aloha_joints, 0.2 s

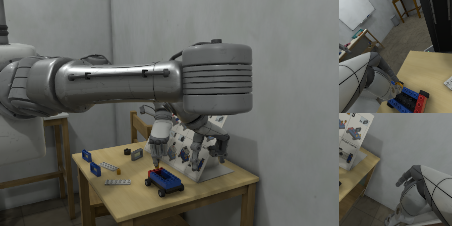R joints 65 85 -68 128 -125 63 -101, 522 -287 195, 2 9 -100, 99 -14 0, 56, tips 11 2 134, 16 100 136, 7 47 80, -11 43 71. L joints 77 36 -80 100 116 -60 -65, 518 -25 109, 0 -1 -100, 67 74 -1, 0, tips 17 -40 133, 17 -64 135, 7 -48 69, -11 -46 61. Torso joints 711. Base. Camera -83 -928 566, 57 78 -25, 81 -59 0
[1.351, 0.623, -1.405, 1.741, 2.020, -1.049, -1.128, 0.00, 0.017, -0.040, 0.133, 0.017, -0.064, 0.135, 0.007, -0.048, 0.069, -0.011, -0.046, 0.061, 1.135, 1.489, -1.192, 2.227, -2.177, 1.094, -1.770, 0.54, 0.011, 0.002, 0.134, 0.016, 0.100, 0.136, 0.007, 0.047, 0.080, -0.011, 0.043, 0.071, 0.711, 0.000, 0.000, 0.000]

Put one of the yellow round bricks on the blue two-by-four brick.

[1.367, 0.635, -1.482, 1.837, 1.854, -0.789, -0.752, 0.00, 0.021, -0.079, 0.112, 0.025, -0.024, 0.111, 0.007, -0.048, 0.067, -0.011, -0.046, 0.060, 1.134, 1.488, -1.193, 2.227, -2.180, 1.094, -1.769, 0.53, 0.011, 0.002, 0.134, 0.016, 0.100, 0.136, 0.007, 0.047, 0.080, -0.011, 0.044, 0.071, 0.712, 0.000, 0.000, 0.000]
